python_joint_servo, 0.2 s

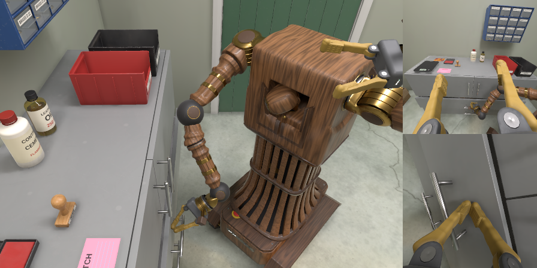R joints 70 4 44 74 19 76 95, 535 -115 430, 79 -30 -54, 11 -80 60, 0. L joints 149 81 89 136 -77 -40 -129, 332 180 1125, 70 -71 -7, -66 -68 31, 100. Torso joints 143. Camera 876 367 1429, -52 -52 -68, -71 71 0
right.servo_j([1.217, 0.066, 0.769, 1.296, 0.334, 1.318, 1.658])
right.gripper.move(0.000)
left.servo_j([2.596, 1.419, 1.555, 2.371, -1.338, -0.698, -2.252])
left.gripper.move(0.100)
torso.move(0.143)

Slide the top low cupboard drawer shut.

right.servo_j([1.225, 0.084, 0.765, 1.265, 0.333, 1.280, 1.647])
